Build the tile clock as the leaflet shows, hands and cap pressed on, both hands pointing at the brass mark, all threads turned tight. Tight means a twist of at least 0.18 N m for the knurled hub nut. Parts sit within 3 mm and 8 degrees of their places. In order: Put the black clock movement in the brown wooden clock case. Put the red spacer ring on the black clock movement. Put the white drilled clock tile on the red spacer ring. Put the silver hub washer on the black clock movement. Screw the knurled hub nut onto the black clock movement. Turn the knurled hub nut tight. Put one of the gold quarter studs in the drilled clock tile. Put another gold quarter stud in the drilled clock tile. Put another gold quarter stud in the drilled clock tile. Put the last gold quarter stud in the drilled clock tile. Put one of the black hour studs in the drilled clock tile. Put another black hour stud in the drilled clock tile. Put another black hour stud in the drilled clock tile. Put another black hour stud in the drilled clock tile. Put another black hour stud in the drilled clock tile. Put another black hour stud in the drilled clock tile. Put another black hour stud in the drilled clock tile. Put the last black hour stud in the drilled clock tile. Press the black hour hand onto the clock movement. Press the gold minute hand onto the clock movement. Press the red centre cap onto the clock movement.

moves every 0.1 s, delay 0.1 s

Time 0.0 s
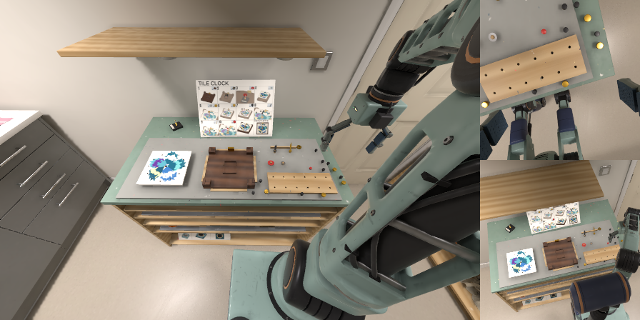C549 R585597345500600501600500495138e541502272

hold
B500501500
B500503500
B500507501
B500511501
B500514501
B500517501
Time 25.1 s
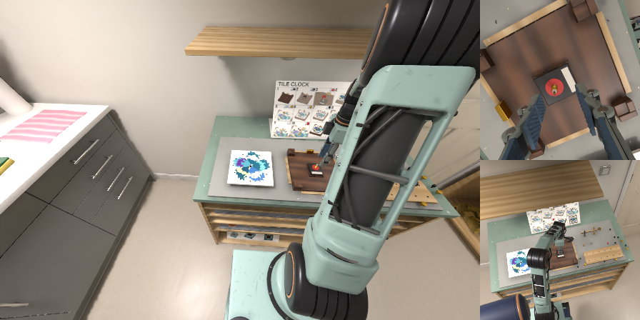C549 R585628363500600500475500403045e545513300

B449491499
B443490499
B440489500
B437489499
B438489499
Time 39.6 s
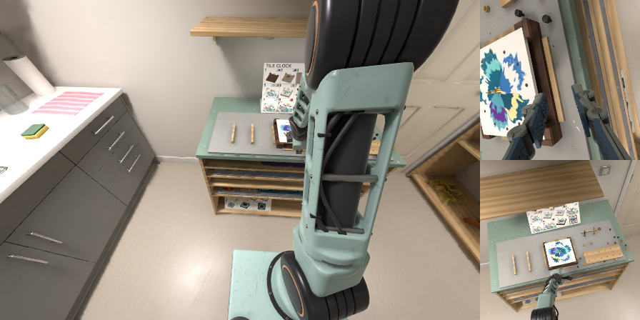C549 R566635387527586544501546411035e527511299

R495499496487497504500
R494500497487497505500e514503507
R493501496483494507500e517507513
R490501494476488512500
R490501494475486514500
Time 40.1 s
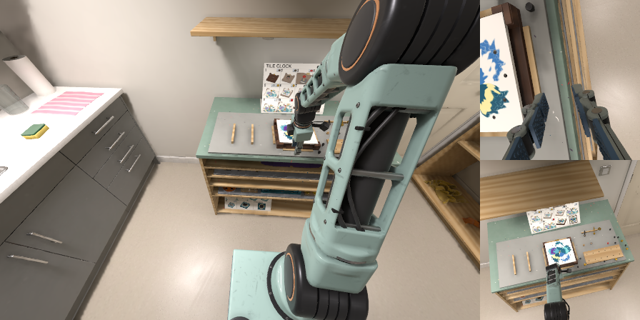C549 R563634385515597519507519402035e540513301

R492501495481488512500
R494501497489493508500
R498500498495497503500
hold
R500501500500500500500
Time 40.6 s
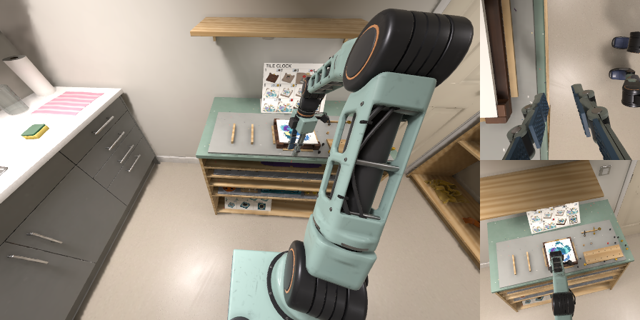C549 R559634383499600496521496402035e549520311

hold
B501499500
B503497500
R501500500 B505493500
B508489500
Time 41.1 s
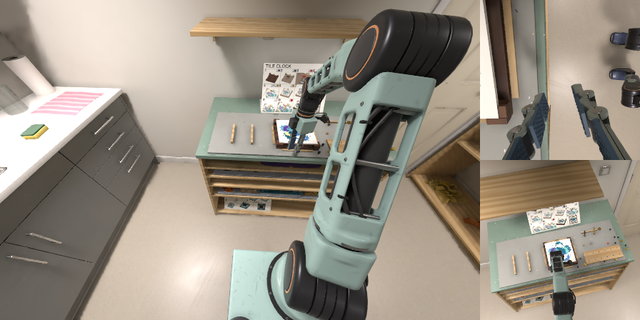C549 R559634383499600496521496402035e549520311

B511485500
B513482500
B515479500
B517476500
B520472500
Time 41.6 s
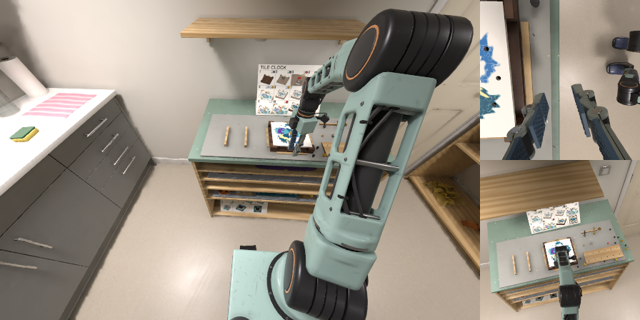C549 R559634383499600496521496402035e548520310

B522470499
B523468499
B524466500
B525464500
B526463500
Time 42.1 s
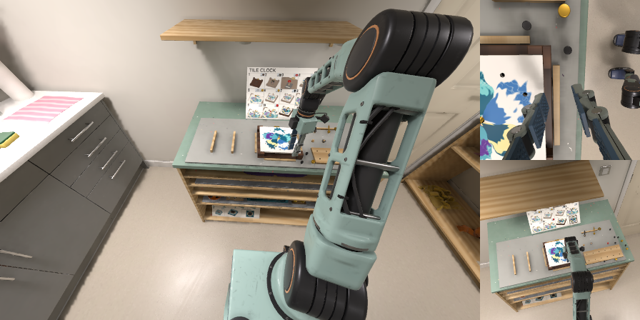C549 R559634383499600496521496402035e547520310

B527463500
B528462500
B528462499
B527462499
B527462500
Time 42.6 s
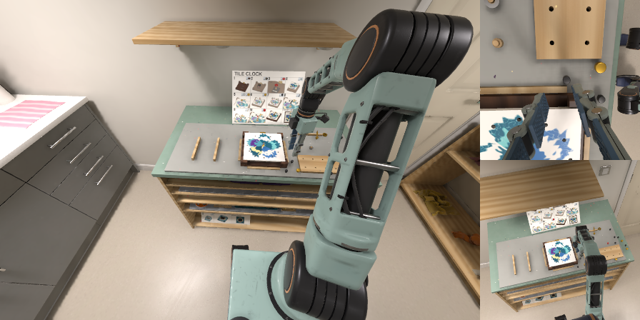C549 R559635383499600496521496402035e549520311

B526463500
B525465500
B524467500
B523468500
B521470500
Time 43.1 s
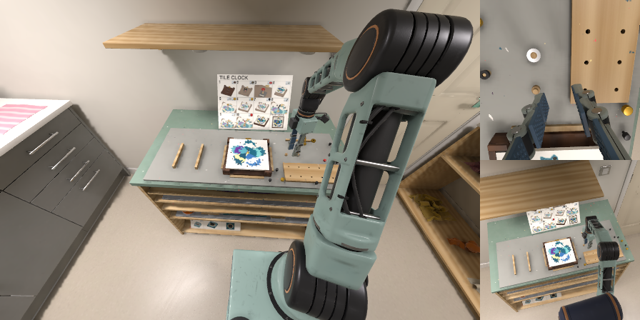C549 R559634383499600496521496402035e547520310

B519473500
B517476500
B515480500
B513483499
B510486499
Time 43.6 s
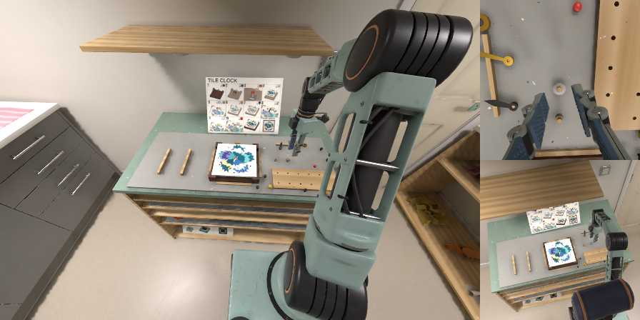C549 R559635383499600496521496402035e548520310

B507489500
B505493500
hold
hold
hold
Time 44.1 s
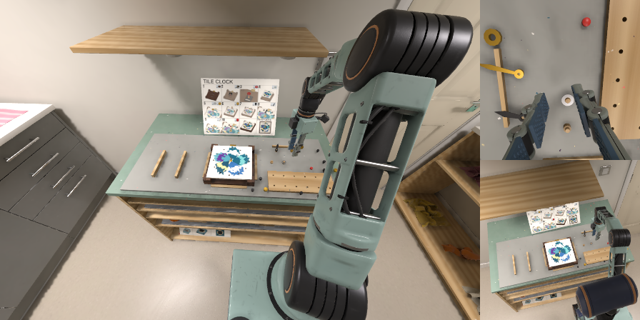C549 R559635383499600496521496402035e549520311

hold
hold
R498502499500496500500
R496504498501490500500
R492508497501482500500
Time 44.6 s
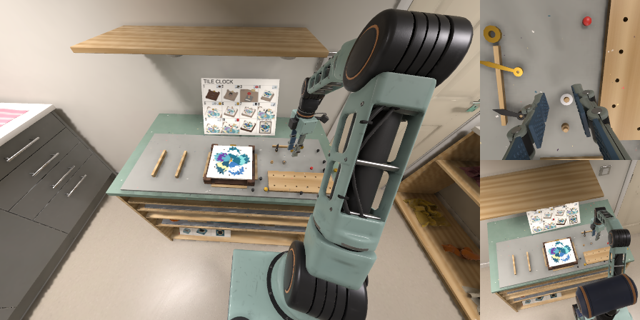C549 R559635383499600496523496403035e549520311

R488510495502474500500
R487512494502471500500
R487511494502471501500
R491509496501478501500
R494506498501487500500
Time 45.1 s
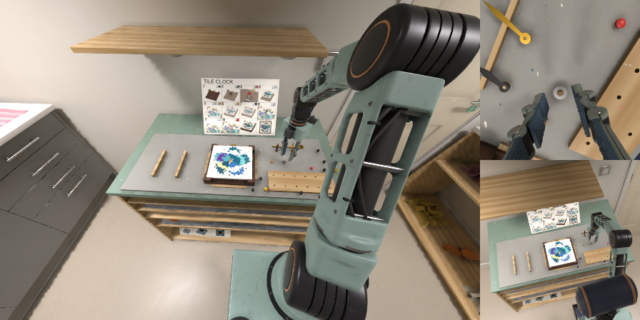C549 R553641380500600499567499426035e550519309

R497503499501494500500
hold
hold
hold
R500506500
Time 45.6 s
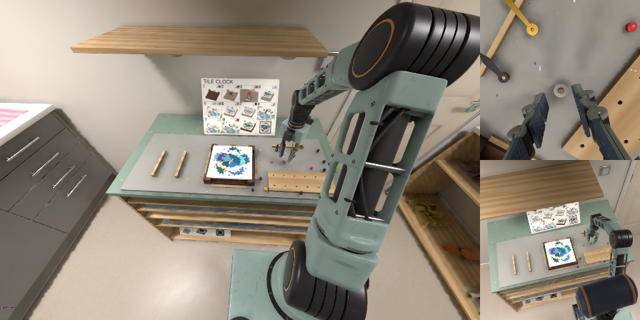C549 R552642379500600500573500432035e550519309

R501512499
R501514499
R500512500
R500511500
R500509499
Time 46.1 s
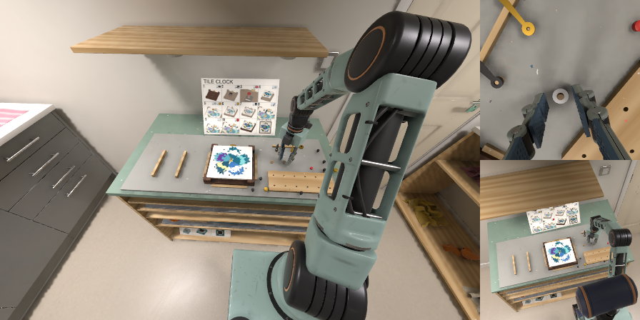C549 R552648379500600500573500432035e550521312

R500505500
hold
hold
R500500500499500500476
hold
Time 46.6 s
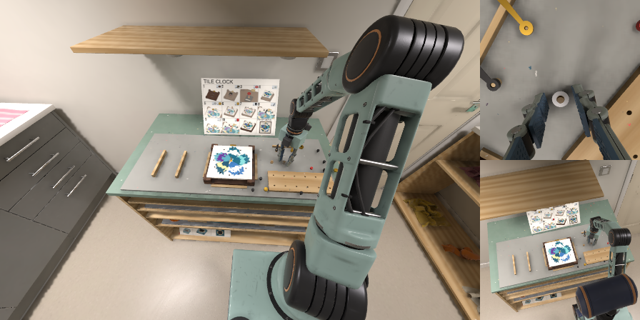C549 R552650379500600500573500432035e551522313

R500500500
hold
hold
hold
hold
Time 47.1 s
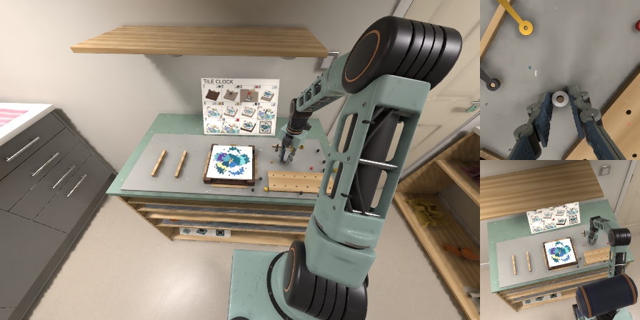C549 R552650379500600499573499432021e551522313

hold
hold
hold
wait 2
R500491500
R498481500500498500500
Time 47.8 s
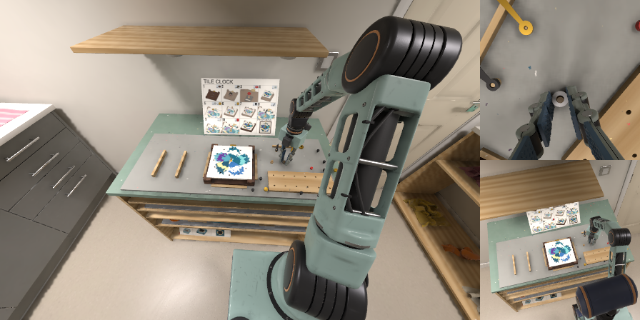C549 R552650379500600499573499432020e551522313

R487469499500491500500
R473464499500483500500
R454473498500470500500
R439487497500459500500
R433495496499454500500e489500503
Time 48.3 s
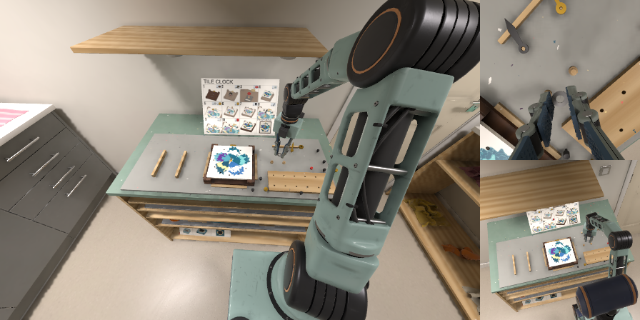C549 R544636379500600500585500447020e546516306

R431495496499453501500e490503507
R432495497500454501500e488505509
R432496497500455501500
R439496497500459501500
R451496498500467501500
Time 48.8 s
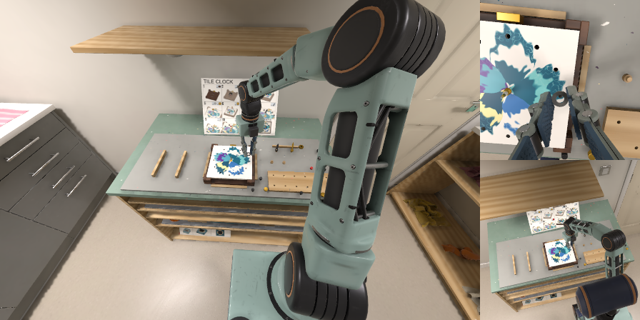C549 R503632376501600500592500539020e539518310

R466497498500477501500
R479499499500486501500
R490500499500493501500
hold
hold
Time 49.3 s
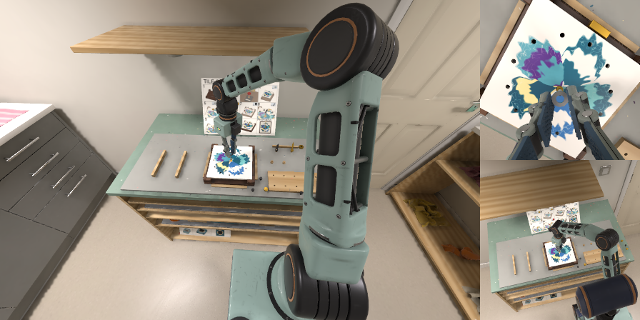C549 R486631375500600500570500571020e534521314

hold
R501506499
R502513498
R501518499
R500518500
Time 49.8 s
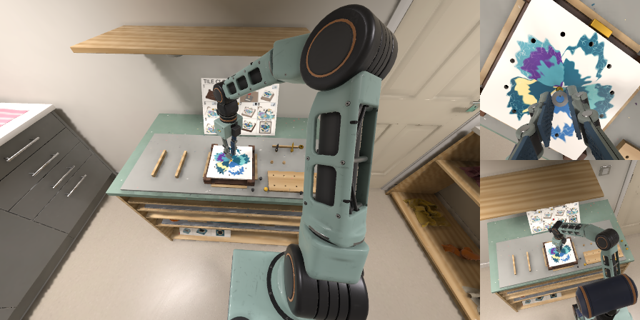C549 R487634375500600500570500572020e535521314

R500515500
R500511500
R500506499
hold
R500500500
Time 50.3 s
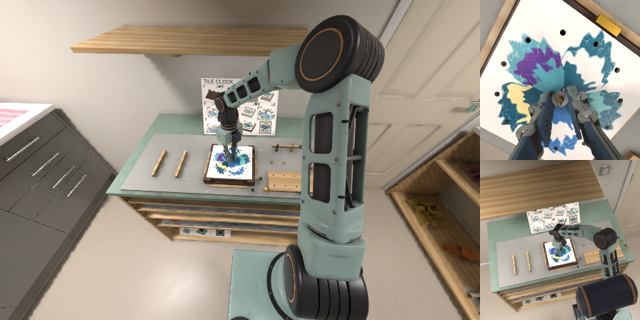C549 R487641374500600500570500571020e534524317

hold
hold
hold
R500500500500500500515
hold
hold
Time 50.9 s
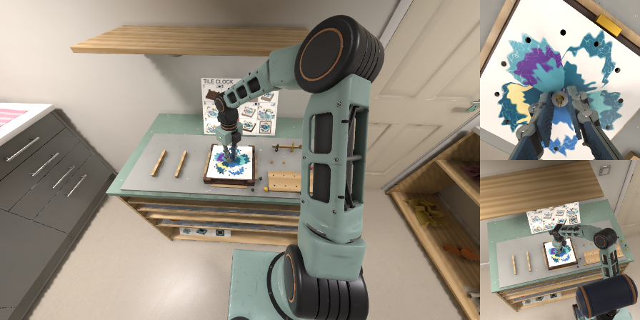C549 R487641375500600500570500571021e534524317

hold
hold
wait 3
R500491500
R502481501500500500503
R511473504500498500500
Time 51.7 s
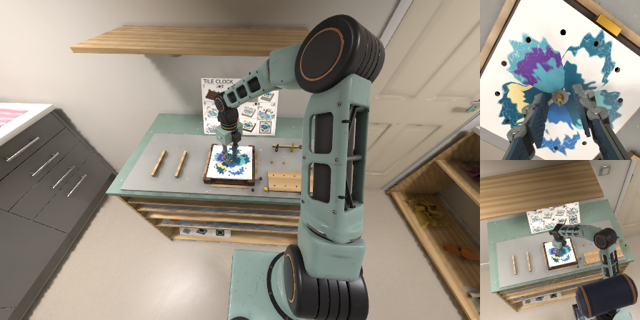C549 R487640374500600500570500572035e534523316

R524472508500496500500
R543485514500493500500
R558502519499490500500e531505503
R565511522499488500500e534511507
R566512522500488500500e532512506
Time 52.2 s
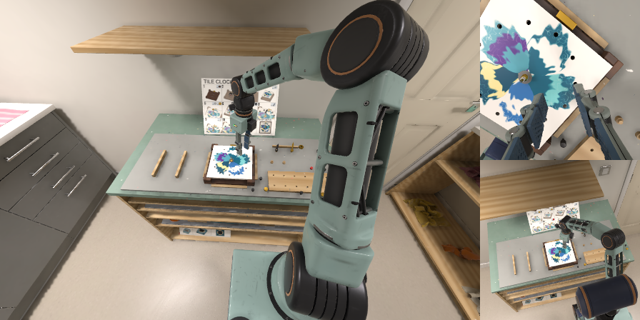C549 R504631381500600500562500578038e544521313

R564511521500488499500e531513506
R564511522500488499500
R565511522500489500500
R566511521500489500500
R565511521501488499500
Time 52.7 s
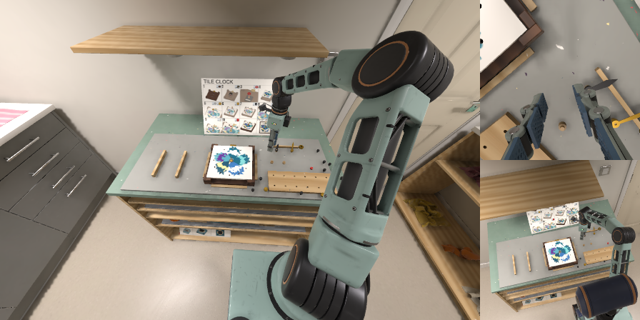C549 R540637393499600499543501590038e561529317

R564511522501488499500
R561510521501489500500
R555509518500490499500
R541507513500493499500
R524505509501496499500
